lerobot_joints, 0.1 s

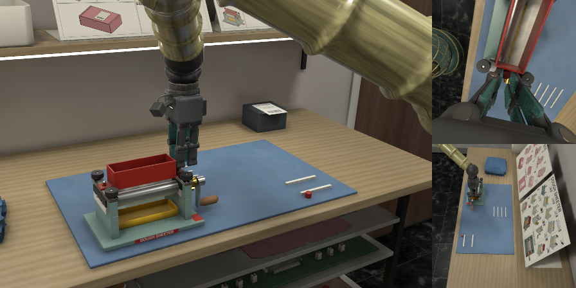R joints 119 5 -73 112 69 -63 59, 431 -724 149, 0 0 -100, 23 -97 0, 15. Torso joints 606. Base. Camera 653 220 562, -28 -89 -37, -96 29 3
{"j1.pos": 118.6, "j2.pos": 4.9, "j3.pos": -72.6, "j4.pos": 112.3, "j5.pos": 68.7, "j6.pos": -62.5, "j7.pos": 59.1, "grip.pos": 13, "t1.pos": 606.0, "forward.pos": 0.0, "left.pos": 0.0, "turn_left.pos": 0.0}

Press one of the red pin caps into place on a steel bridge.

{"j1.pos": 118.5, "j2.pos": 5.0, "j3.pos": -72.5, "j4.pos": 112.3, "j5.pos": 68.7, "j6.pos": -62.5, "j7.pos": 59.0, "grip.pos": 7, "t1.pos": 606.1, "forward.pos": 0.0, "left.pos": 0.0, "turn_left.pos": 0.0}
